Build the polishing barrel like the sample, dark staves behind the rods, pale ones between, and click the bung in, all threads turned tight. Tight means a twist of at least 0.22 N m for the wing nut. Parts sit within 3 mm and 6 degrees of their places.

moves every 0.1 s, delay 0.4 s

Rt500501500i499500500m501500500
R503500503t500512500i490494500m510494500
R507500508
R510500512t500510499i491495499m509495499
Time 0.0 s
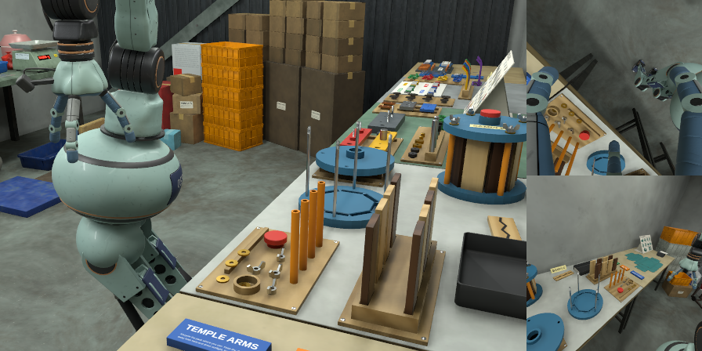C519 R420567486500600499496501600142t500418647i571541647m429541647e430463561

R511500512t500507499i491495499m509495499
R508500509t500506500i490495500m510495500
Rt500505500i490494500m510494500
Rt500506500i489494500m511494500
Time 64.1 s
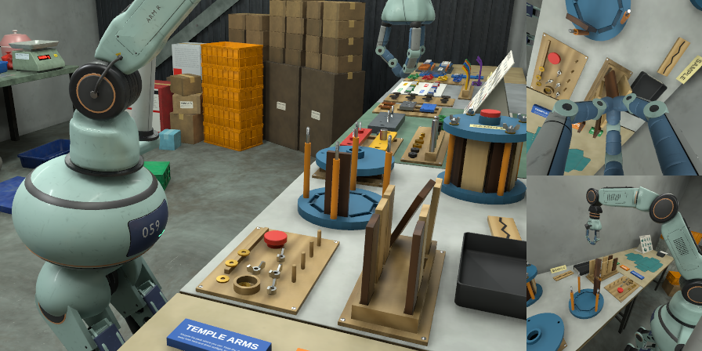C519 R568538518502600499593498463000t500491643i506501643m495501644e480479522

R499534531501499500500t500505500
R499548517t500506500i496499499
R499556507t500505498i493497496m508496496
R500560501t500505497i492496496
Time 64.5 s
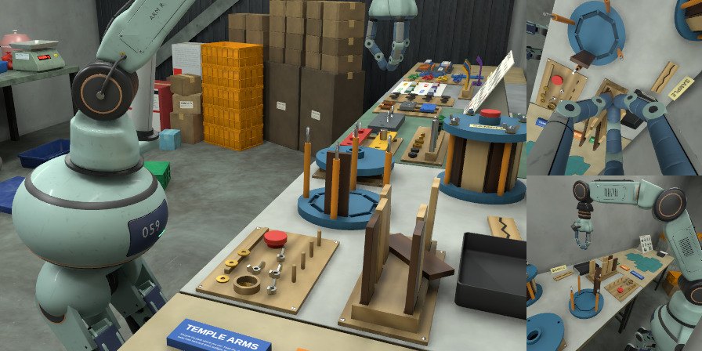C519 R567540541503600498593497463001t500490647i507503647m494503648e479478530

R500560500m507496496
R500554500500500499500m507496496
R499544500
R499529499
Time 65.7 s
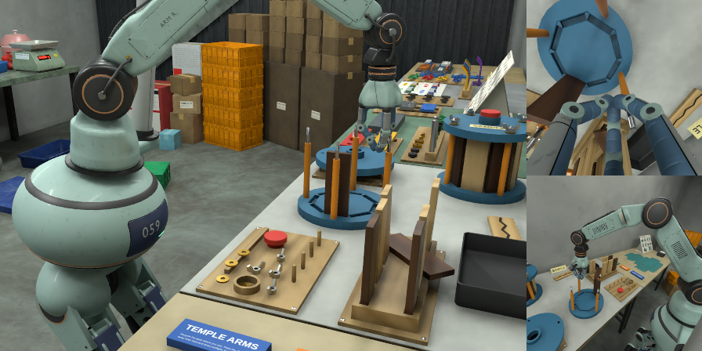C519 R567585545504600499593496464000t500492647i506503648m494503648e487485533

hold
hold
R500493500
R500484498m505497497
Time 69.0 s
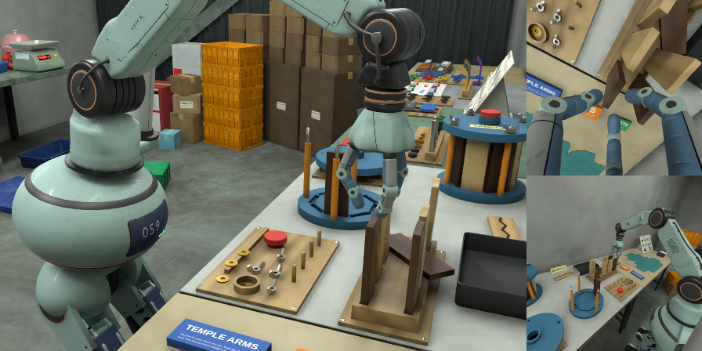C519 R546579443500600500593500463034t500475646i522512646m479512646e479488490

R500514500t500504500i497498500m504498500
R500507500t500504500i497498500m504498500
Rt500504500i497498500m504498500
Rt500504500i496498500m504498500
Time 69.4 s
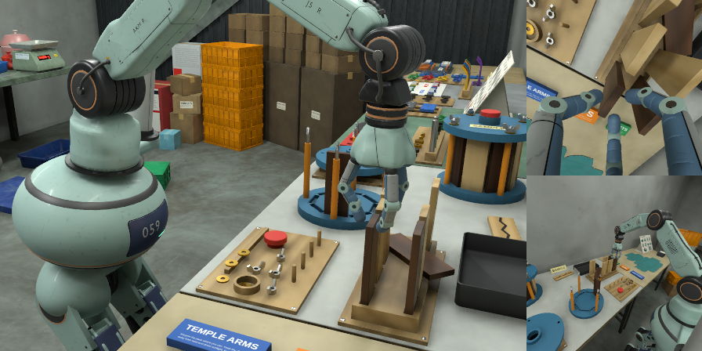C519 R547587443500600500593500464030t500477646i520512646m480511646e481492488

Rt500504500m504498500
Rt500499500i496498500m504497500
Rt500499500i496498500m500499500
Ri496497500
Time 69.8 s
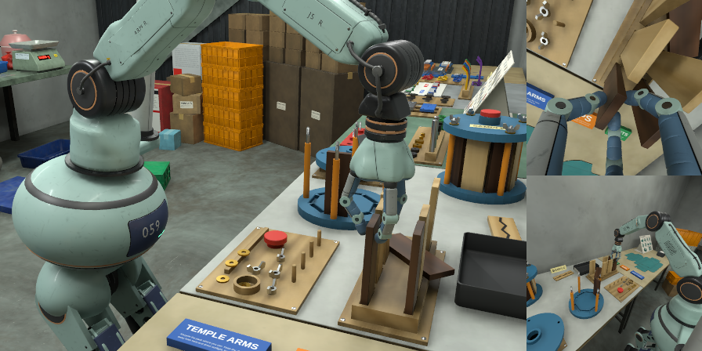C519 R547589443500600500593500464021t500482646i517509646m485509647e481492488

Ri496497500
R500499500i496497500
R500493500i499499500m501499500
R500485500t500516492i483490488m518490489
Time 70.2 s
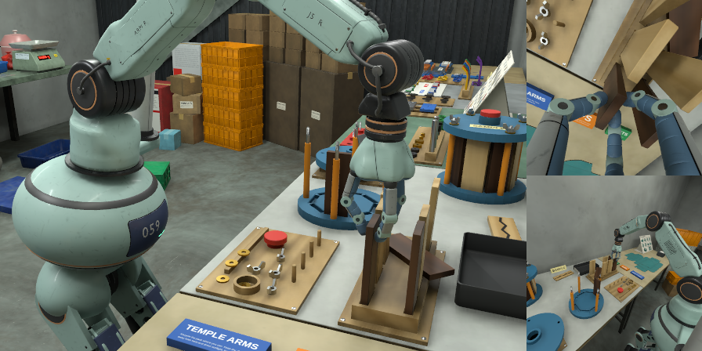C519 R547589443500600500593500464017t500481647i513508647m487508647e481492488

R500473500t500529482i469481472m533481473
R500460500t500536473i464477459m537478460
R500447500i468477464m532478466
R500439500t500534476i467478463m533478465
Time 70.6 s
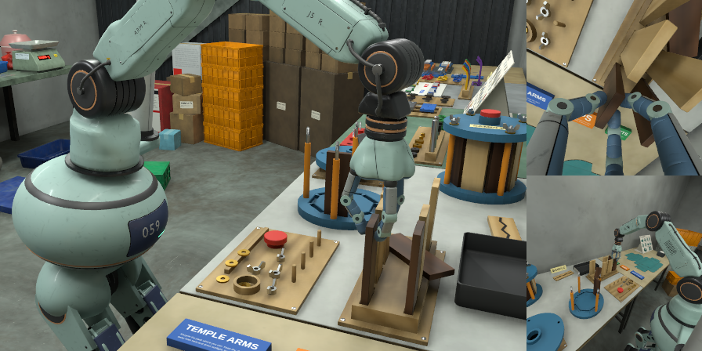C519 R547588443500600500593500464016t500481647i511507647m486508647e481492488

R501437503
R502438509
R505448523
R507462537
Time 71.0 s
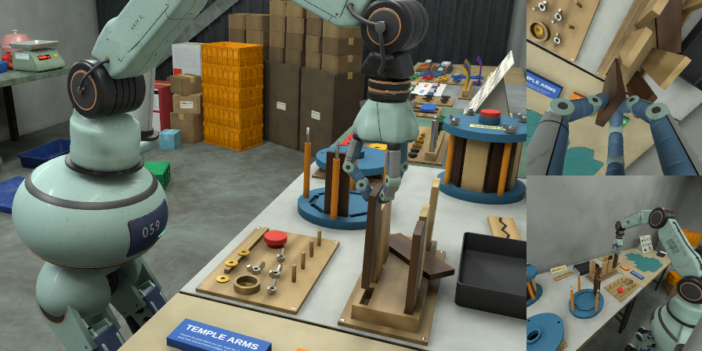C519 R547568443500600500593500464005t500485645i504506643m495506643e477485491

R510478551500500500500
R512489560
R513495565
R513497564500500499500
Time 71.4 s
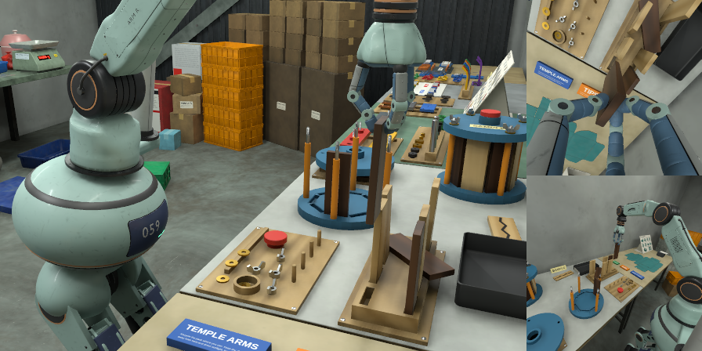C519 R548544450500600500593500464005t500485645i504506643m495506643e474480497

R513498564
R512498564
R513498565
R513498564500500499500
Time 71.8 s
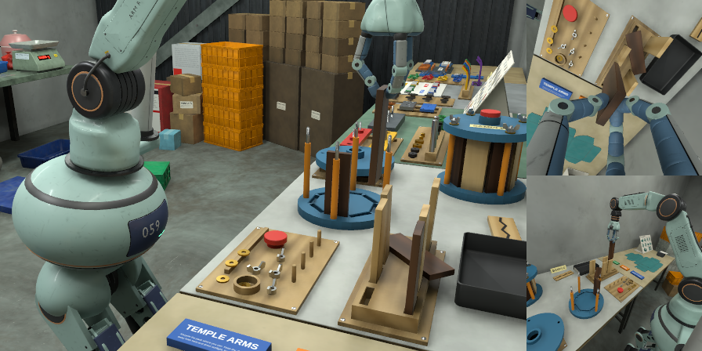C519 R553540476501600500593499464005t500485645i504506643m495506643e472475509

R513499565
R512503565500499499500
R512513561
R512524557
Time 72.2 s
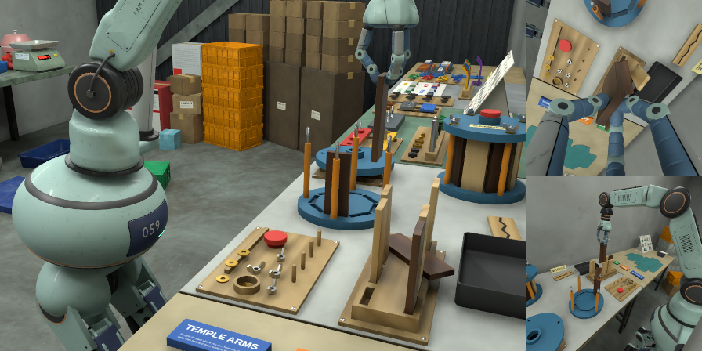C519 R559539503501600499593498464005t500485645i504506643m495506643e472473518

R510538547501500499500
R507550536
R503558522
R501562511
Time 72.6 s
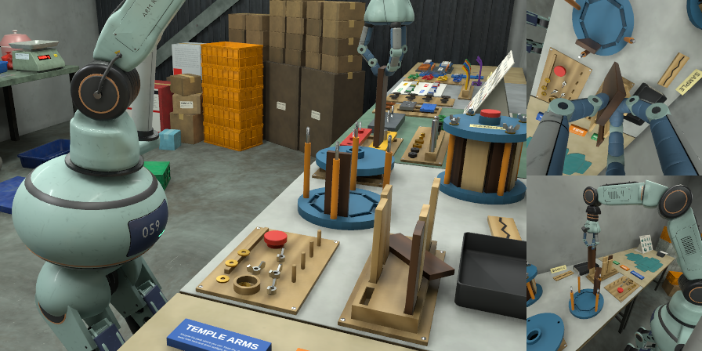C519 R563541528502600498593497464005t500485645i504506643m495506643e475475525

R501558503
R500548500
R499535500
R499520500
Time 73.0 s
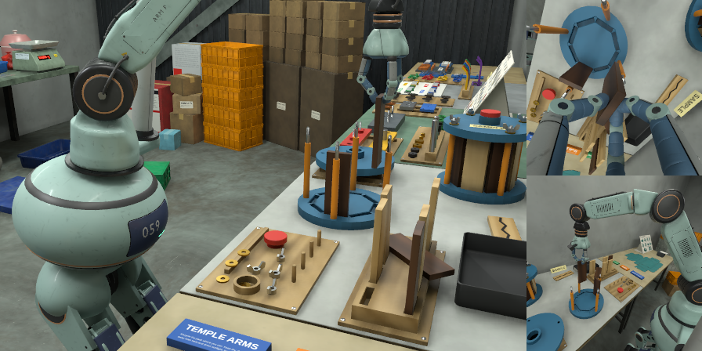C519 R567565545503600499593497464005t500485645i504506643m495506643e483481532

R500509499
hold
hold
hold
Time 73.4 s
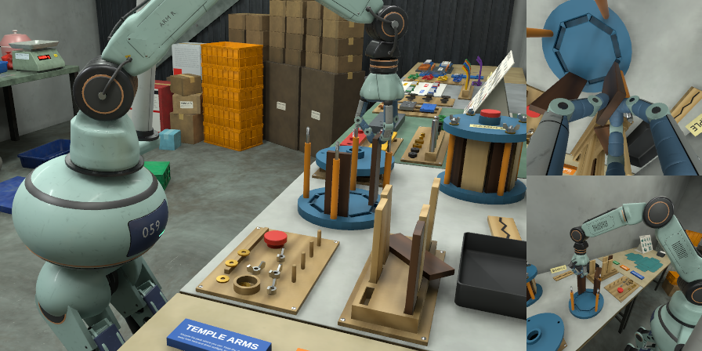C519 R567582545503600499593497464005t500485645i504506643m495506643e487485532

R500497500
R500495500
R500494500
R500495500
R500496500
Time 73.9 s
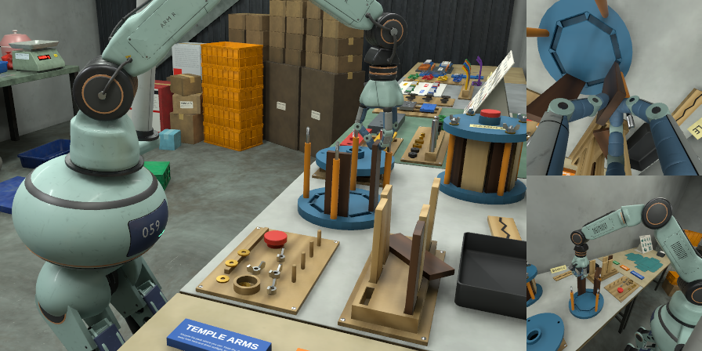C519 R567585545503600499593497464005t500485645i504506643m495506643e487485532

hold
hold
hold
R501501501500500499500
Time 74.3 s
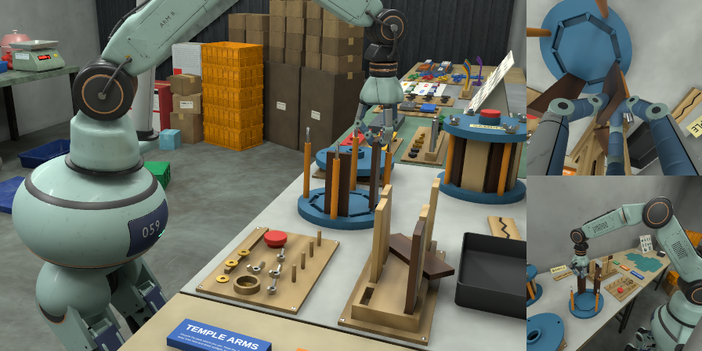C519 R567583545503600499593497464005t500485645i504506643m495506643e487485532

R502503502500500498500
R501504501
R500505500
R500507500
R500508500
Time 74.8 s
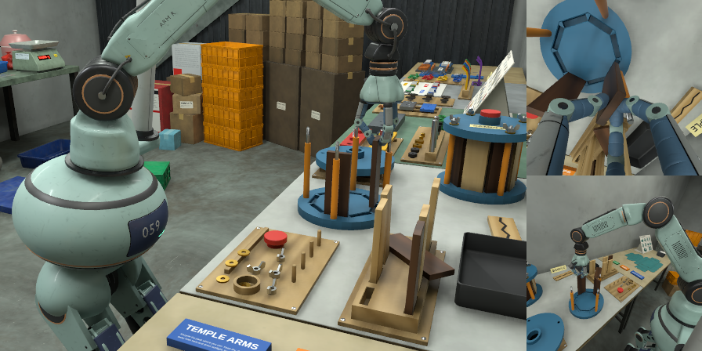C519 R567583545504600499593496464005t500485645i504506643m495506643e487485532

R500506500
R500505500
R500505500
R500504500
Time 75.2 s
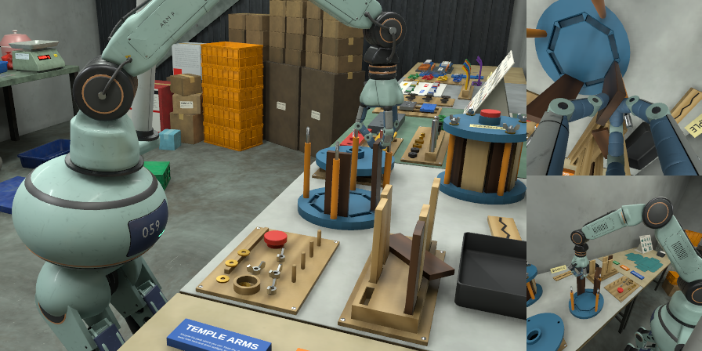C519 R568585546505600499593495464005t500485645i504506643m495506643e487486533

R500502500
Rm532478465
R500501500
hold
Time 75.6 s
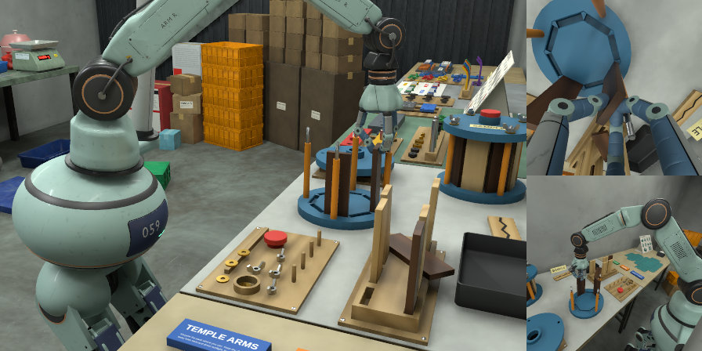C519 R568588546505600499593495464005t500485645i504506643m495506643e488486533

Rt500526484i473481474m526482475
Rt500509495i490493493m510493493
Rt500499500i501500500m499500500
Rt500497500i502502500m498502500
Rt500496500i504502500m496502500
Rt500492500i511504501m490504501
Rt500492501i511504502m489504502
Rt500497501i510503502m491503502
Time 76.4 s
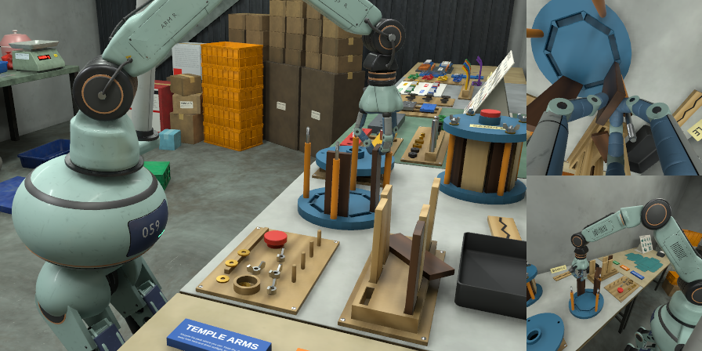C519 R567588545505600499593495464009t500483645i506507644m493507644e488486533

Rt500501501m494501502
Ri504501501
hold
hold
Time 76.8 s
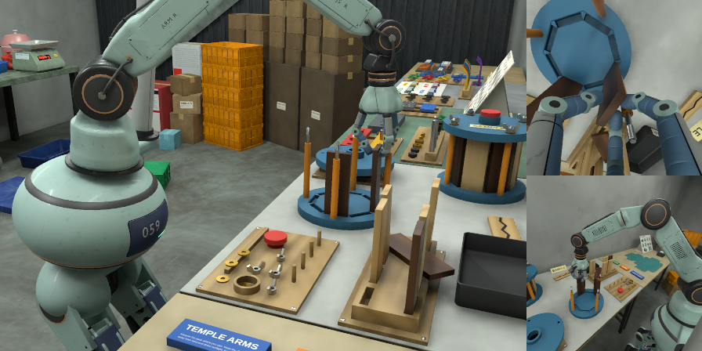C519 R568588546505600499593495464027t500474646i516511645m484511645e488486533

R500493500
R500485499
R500471496
R500461490t500499500m499501500
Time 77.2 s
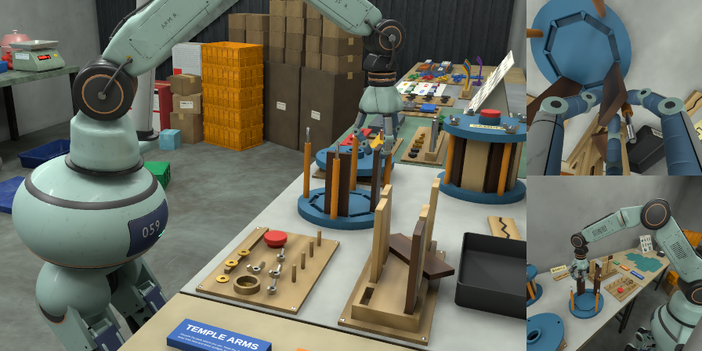C519 R568588546505600499593495464031t500476646i520512646m480511646e488486533

R499461477
R498469462501500501500
R497482449
R497493441500500501500
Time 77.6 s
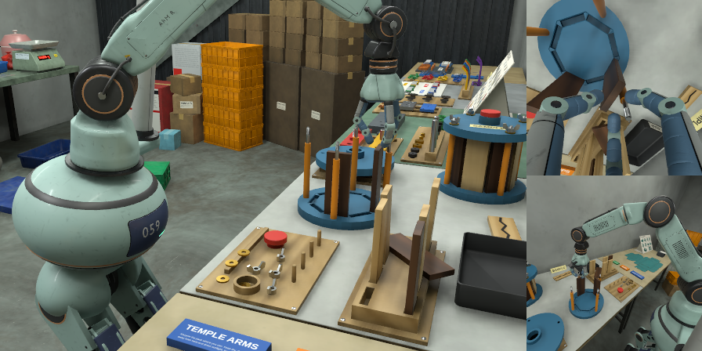C519 R568577544505600499593495464032t500476646i521512646m480512646e484483531

R497500438
R497502437500500501500
R497503438
R497503438499501501500
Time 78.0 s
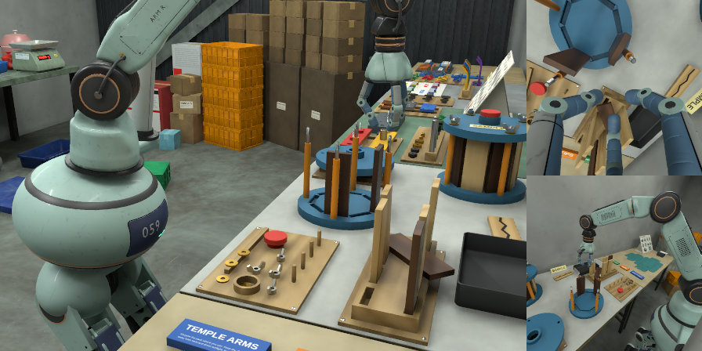C519 R566568523504600500593496464033t500475647i521512646m479512646e481479523

R497502438499501501500
R497502437499500501500
R497503438
R497502438500500501500
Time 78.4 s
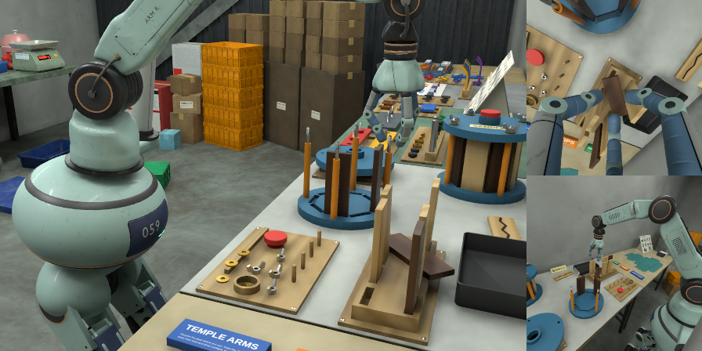C519 R565569496503600501593497464033t500475647i521512646m479512646e482481513

R497502439
R497503439499501501500
R497503441
R498504446
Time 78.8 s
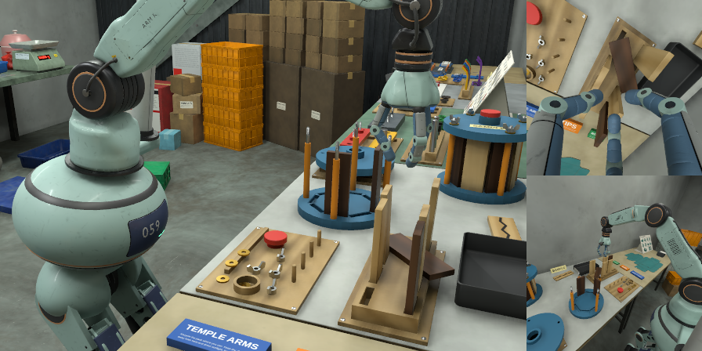C519 R564569469502600501593499464033t500475647i521512646m479512646e484488501

R498510459500500501500
R499517473
R500519487
R500516497
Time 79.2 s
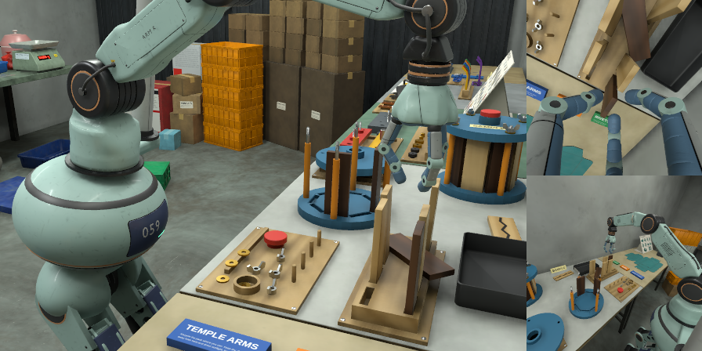C519 R562571444501600500593499463033t500475647i521512646m479512646e488499488

R500509501
hold
hold
hold
